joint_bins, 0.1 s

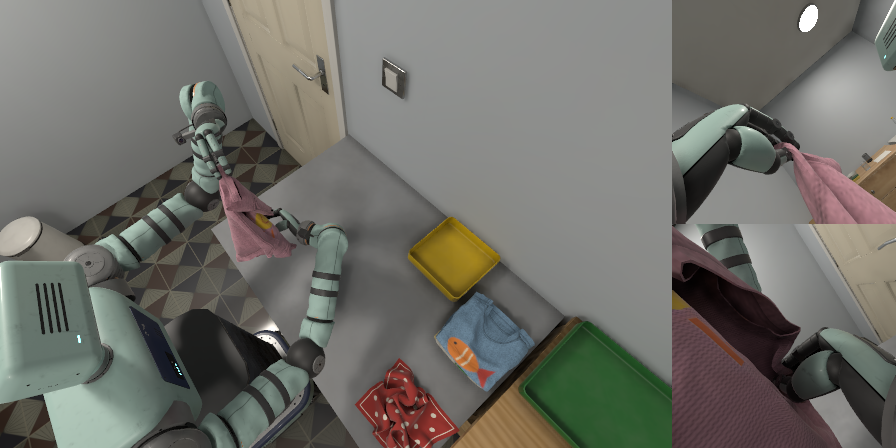R joints 64 6 -23 65 142 -97 48, 439 127 256, -90 43 -8, 43 90 0, 0, tips 11 38 102, 14 48 105, 3 45 104. L joints 78 27 9 88 149 -98 9, 436 80 540, -22 -84 -50, 10 49 -87, 0, tips 11 -43 101, 21 -45 105, 2 -48 105. Torso joints 223. Base. Camera 407 -357 983, 23 42 -88, 77 -63 -11

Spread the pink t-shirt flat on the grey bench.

128 133 128 135 124 130 131 0 128 128 128 128 128 128 128 128 128 126 130 130 132 124 130 133 0 128 128 128 128 128 128 128 128 128 128 128 128 128
